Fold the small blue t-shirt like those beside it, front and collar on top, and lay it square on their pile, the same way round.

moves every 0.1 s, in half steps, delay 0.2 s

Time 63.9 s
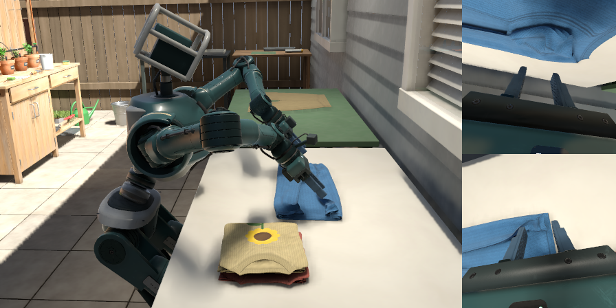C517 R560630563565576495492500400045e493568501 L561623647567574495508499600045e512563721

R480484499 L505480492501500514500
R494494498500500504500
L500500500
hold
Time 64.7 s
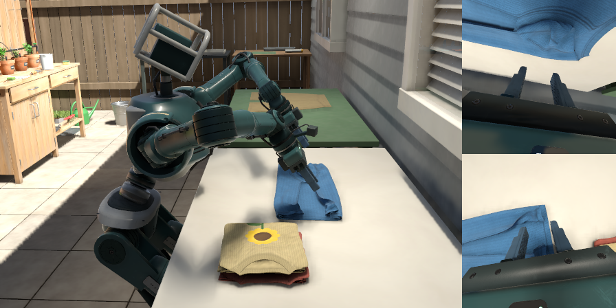C517 R557626563555583496492500400041e491565501 L563619644555583496508500600045e513560718

R546512503501500520497 L522524495501500520500
R542514505501500520500 L520524495501500518500
R540516503503500518500 L518524495503500518500
R536516502503500516500 L516524497503498518500
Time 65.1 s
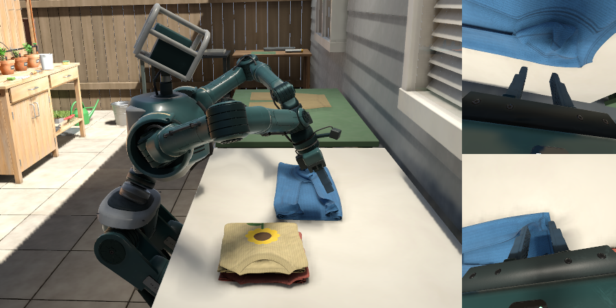C517 R568629563541591497492500400034e499565508 L568624643542591496508500600042e517562714

R530516502501500516496 L512524497501500516500
R526516502501500516500 L510524499499500514500e513508485
R520518501501500516500 L508524499501500514500
R514518501501500514500 L506524498501500514500
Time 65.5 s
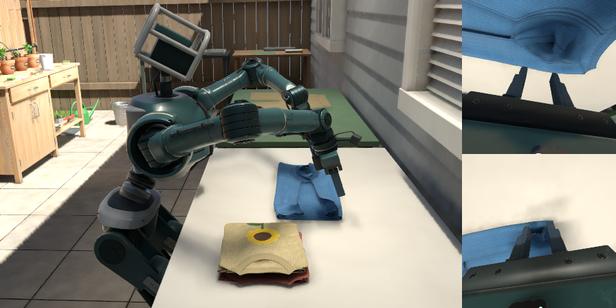C517 R575632564529596498492500400030e505567513 L571630643529596497508500600042e521565710

R510518503501500512500 L504524500501500514500
R506522502501500512500 L500526500501500514500
R504526502501502514500 L500530500501500514500
R502528502501500514500 L500530500501500512500
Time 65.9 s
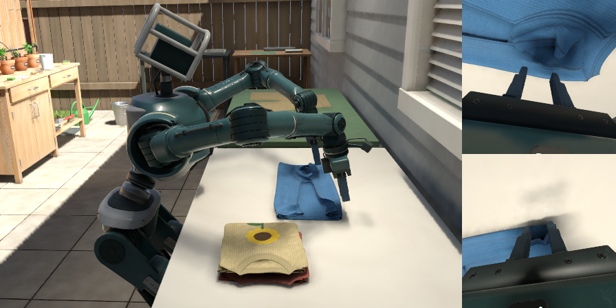C517 R577637564519598499492501400030e510570517 L572635643518598498508500600042e524568707

R502524502499500510500 L498526500501500510500
R500520500499500508500 L496520500501500508500
R500514500 L498512502
R496506500500500502500 L492506501500500502500
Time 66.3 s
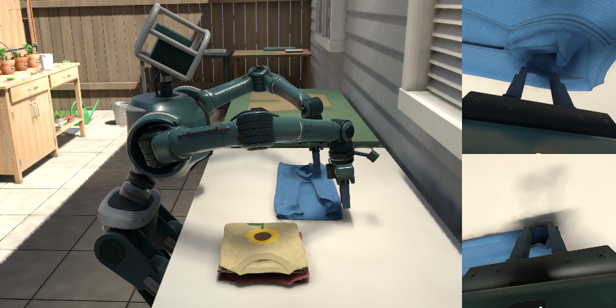C517 R577642565510600499492500400030e513574521 L571641643510599499508500600042e526571705

R490502501 L486502501
R484500501 L478500501
R480500501 L474500502
R478500503 L470500504
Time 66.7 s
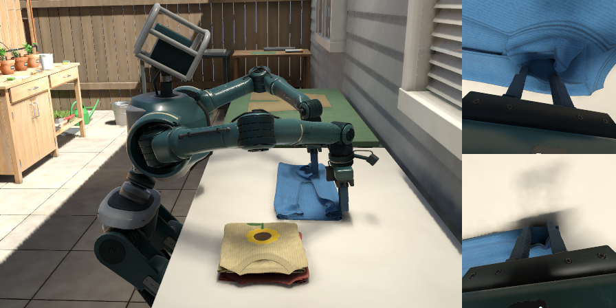C517 R575643565509600499492500400030e513574520 L569642643509600499508500600042e526571706

R476500502 L468500502500500500497
R474500502e487490487 L468500502500500500508
R476500500e489488489 L470500502e489488509
R478500503 L472500502
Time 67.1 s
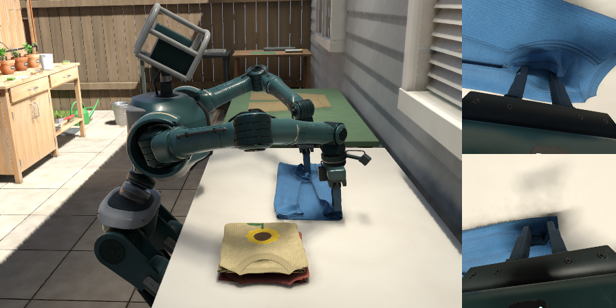C517 R570643565509600499492500400030e510573517 L562642643510600499508500600040e524571709

R478500503 L472498502
R478500503500500498500 L470500504
R476500502 L470500502
R476500502500500498500 L472500502
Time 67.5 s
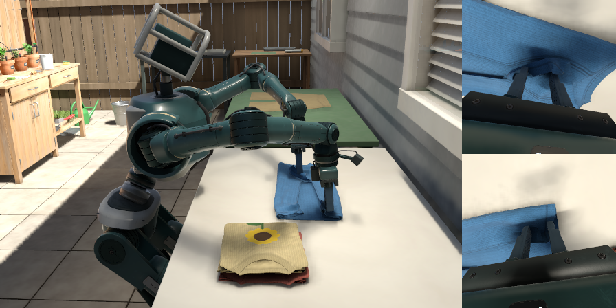C517 R566643566509600499492500400030e509571515 L556642644510600499508500600040e522569711

R478500501500500496500 L474500502
R478498501500500496500 L474500502
R478498501500500496500 L476498502
R478498503500500496500 L480498501
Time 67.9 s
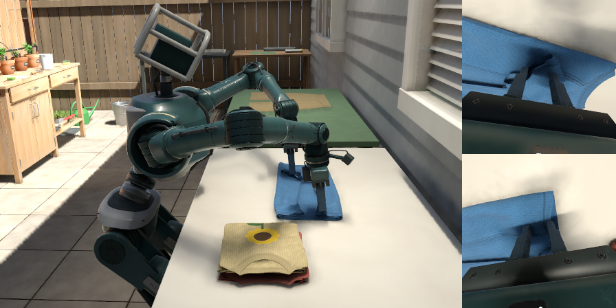C517 R560643566512599499492500400030e505570511 L549642644510600499508500600040e520568713

R478498503500500496500 L484496501
R480490501498500496500 L488490499
R482482499498500494500 L488482497
R482472499499500492500 L490472495
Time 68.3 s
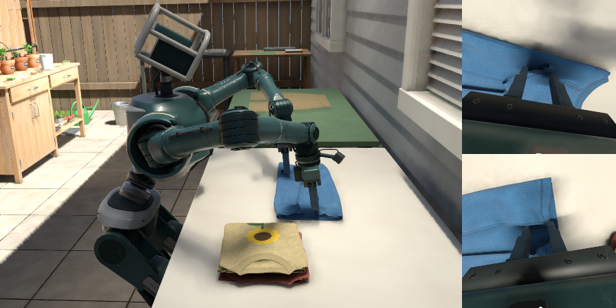C517 R556643566515599499492500400030e503570509 L546641645510600499508500600040e520568714

R480466497501500492500 L492466495
R482460497501500492500e475478488 L492462493e492478497
R484462497499500492500 L496462494e492478495
R488476499 L498476496
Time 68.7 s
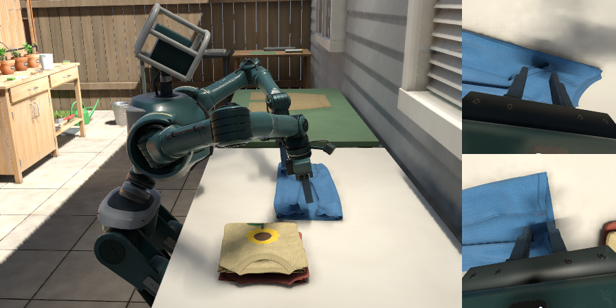C517 R551636566521598499492500400030e499567506 L543635644509600499508500600040e518565715

R496494500500500498500
hold
hold
R494500500 L506494494498484502500
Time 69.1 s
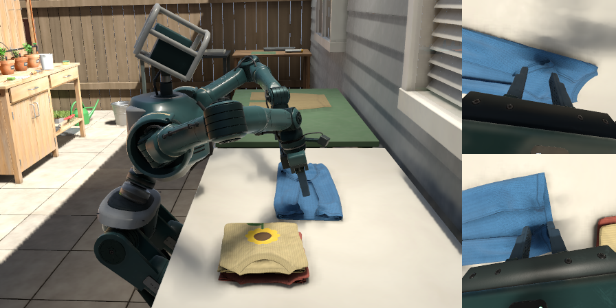C517 R549632566525597498492500400030e495564505 L543631643509600499508500600040e517562714

R488500499498500500503 L513488487498470502500
R486500499498500498500 L515486483498466502500
R486500501500500498500 L515486483498464502500
R486500501500500498500 L515486483498464500500
